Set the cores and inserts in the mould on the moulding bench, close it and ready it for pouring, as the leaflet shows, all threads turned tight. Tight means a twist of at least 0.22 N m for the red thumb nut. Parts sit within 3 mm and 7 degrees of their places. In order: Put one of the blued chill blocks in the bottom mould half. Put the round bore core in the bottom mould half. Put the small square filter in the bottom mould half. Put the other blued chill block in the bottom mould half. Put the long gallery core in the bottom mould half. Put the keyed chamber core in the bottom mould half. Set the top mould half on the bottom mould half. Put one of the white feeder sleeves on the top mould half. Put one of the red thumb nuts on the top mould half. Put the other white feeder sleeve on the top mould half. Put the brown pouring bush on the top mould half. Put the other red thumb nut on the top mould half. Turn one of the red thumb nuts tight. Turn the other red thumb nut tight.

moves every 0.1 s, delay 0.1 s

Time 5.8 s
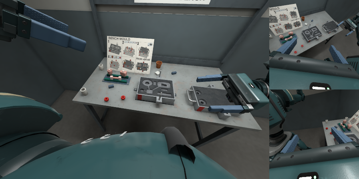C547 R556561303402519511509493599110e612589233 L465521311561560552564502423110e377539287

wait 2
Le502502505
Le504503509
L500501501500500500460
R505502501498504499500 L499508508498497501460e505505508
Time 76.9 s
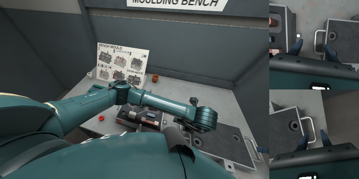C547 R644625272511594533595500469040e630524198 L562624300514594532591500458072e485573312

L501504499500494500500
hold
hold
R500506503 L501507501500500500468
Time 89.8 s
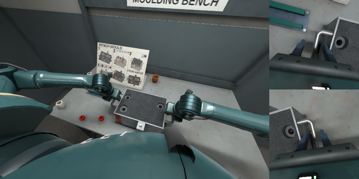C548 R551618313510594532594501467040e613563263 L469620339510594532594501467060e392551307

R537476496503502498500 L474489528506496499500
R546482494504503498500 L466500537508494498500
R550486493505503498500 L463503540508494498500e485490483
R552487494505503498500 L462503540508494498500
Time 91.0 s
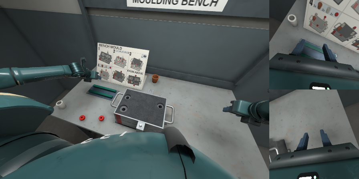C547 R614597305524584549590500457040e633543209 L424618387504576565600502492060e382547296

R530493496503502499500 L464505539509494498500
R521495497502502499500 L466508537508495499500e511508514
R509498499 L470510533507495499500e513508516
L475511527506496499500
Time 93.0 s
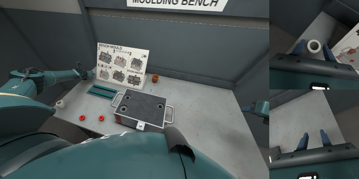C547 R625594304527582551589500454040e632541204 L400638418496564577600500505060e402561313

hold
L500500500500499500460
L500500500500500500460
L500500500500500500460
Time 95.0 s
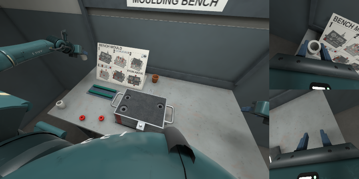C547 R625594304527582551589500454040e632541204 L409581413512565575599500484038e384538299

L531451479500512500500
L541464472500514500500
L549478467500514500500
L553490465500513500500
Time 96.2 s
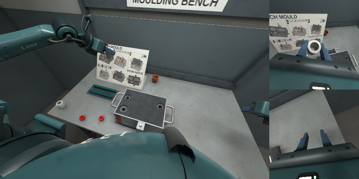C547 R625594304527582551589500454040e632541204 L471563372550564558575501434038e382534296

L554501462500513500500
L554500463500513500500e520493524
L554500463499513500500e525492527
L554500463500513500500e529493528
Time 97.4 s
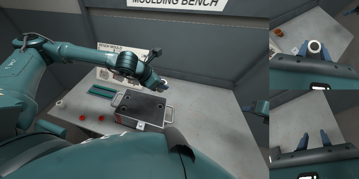C547 R625594304527582551589500454040e632541204 L535585327574565520527500404038e421540327

L509548494500505500500e509527501
L505538496500504500500
L503528498
L502517500
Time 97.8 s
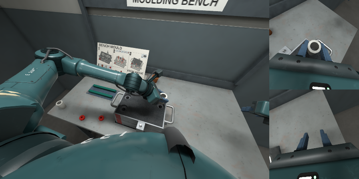C547 R625594304527582551589500454040e632540204 L538601324575565515520500402038e424549328

L500509500
hold
hold
hold
L500501500
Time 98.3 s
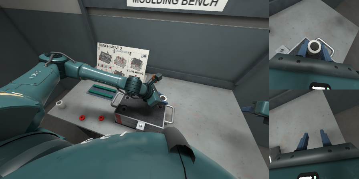C547 R625594304527582551589500454040e632540204 L539605324575565516521500402038e425552327

L500504500
L501505499
L501505499
L501506499
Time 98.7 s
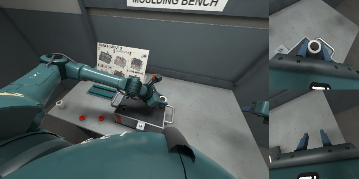C547 R625594304527582551589500454040e632540204 L539606324575565516520500402038e425553327

L500506500
L500505500
L500505500
L500506500
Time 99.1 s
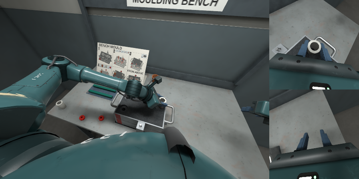C547 R625594304527582551589500454040e632540204 L539609324575565516520500402038e425555327

L500505501
L500504501
hold
L499502501
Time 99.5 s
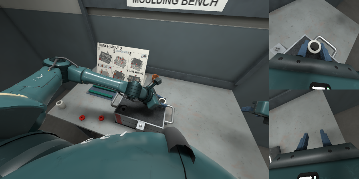C547 R625594304527582551589500454040e632540204 L539610324575564515520500402038e426557326

hold
hold
L500500500500500500500
hold
hold
hold
L500500500500500500516
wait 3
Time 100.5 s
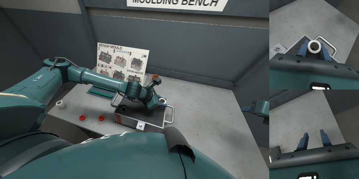C547 R625594304527582551589500454040e632540204 L539610324575564515520499402043e425557326

hold
hold
L500499500
L500494500
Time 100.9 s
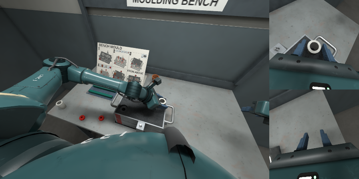C547 R625594304527582551589500454040e632540204 L539610324575564515520499402054e425557326

L498487500500500501500
L488483501499498503500
L476484501497495504500
L461492502494493507500e472481493
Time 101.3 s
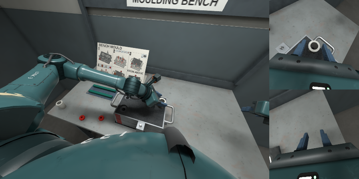C547 R625594304526582551589500454040e632540204 L535605324573566516523499403054e423553327

L449503503492491509500e465481488
L444508503491489509500e460483483
R500500500 L443509502492489509500
L442508501493489508500
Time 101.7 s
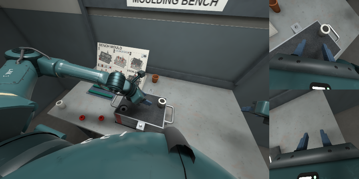C548 R625594304526582551589500454040e632540204 L513605325562576518537491408054e409546321

L443508500493490507500
L443508500494490505500
L444507499495489504500
L444507498496489503500
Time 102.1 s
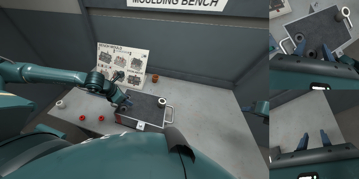C548 R625594304526582551589500454040e632540204 L488608325552583520552487416054e390543307

L444507497497489502500
L444507496499489501500
L445507494501489501500
L445506492503489502500e481491438
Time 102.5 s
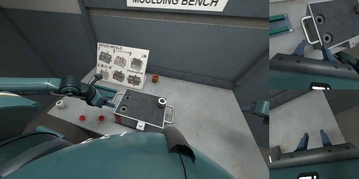C548 R625594304526582551589500454040e632540204 L464611324546585526566486426054e375540284

L446506491504489502500e487491437
L447507490505489502500e493489437
L447509489506489502500e499487441
L448514489506489502500
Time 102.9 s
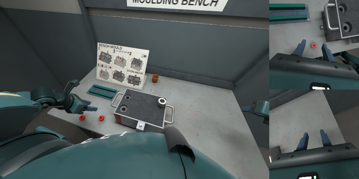C547 R625594304526582551589500454040e632540204 L437614319537584540579494439054e370534249

L450520491506490502500
L458527493504491502500
L467530495502492502500
L476528497500493502500
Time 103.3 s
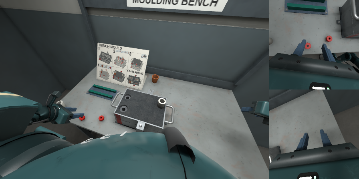C547 R625594304526582551589500454040e632540204 L420623315530582550586500449054e371532239

L485523498499495501500
L493514499
hold
hold
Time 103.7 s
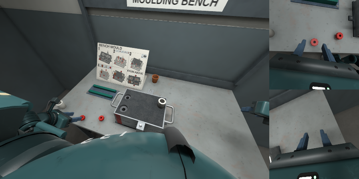C547 R625594304527582551589500454040e632540204 L415632314526582551589500454054e371538237

hold
L502506502
L504512503
L505517505
L504520506e498513518
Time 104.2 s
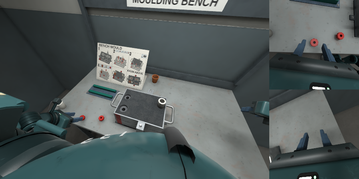C547 R625594304527582551589500454040e632540204 L416634315526582551589500454054e371542238

L502517507501499500500e495498531
L502510504e496493526
hold
hold
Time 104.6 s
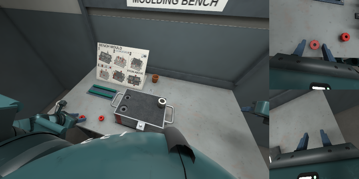C548 R625594304527582551589500454040e632540204 L417641317526582551589500454054e370543247

hold
hold
L500500501499500500460
L500500500500500500460
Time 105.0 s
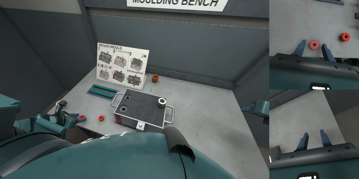C547 R625594304527582551589500454040e632540204 L417641317526582551589500455053e370543248

L500500500500500500460
L500500500500500500461
hold
hold
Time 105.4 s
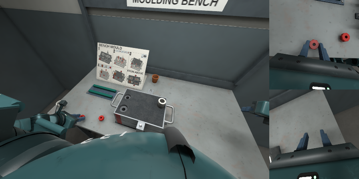C547 R625594304527582551589500454040e632540204 L417641317526582551589500455030e370543248

L500498500
L500492500
L501483500e500490492
L504471500500501500500e500483490
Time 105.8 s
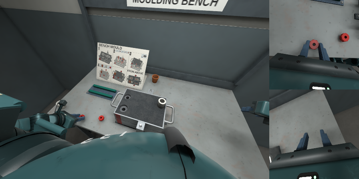C548 R625594304527582551589500454040e632540204 L417639317526582551589500455030e370541248

Re501498500 L508460501500502500500e501472493
L514449504500504500500e502462497
L523446509500505500500
L537454518500505500500
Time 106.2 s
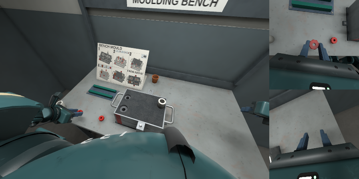C547 R625594304527582551589500454040e632540204 L421623318527582550588500452030e371530245

L548468526500505500500e497508538
L553482531500506500500
L556491532500506499500
L559495532500505499500
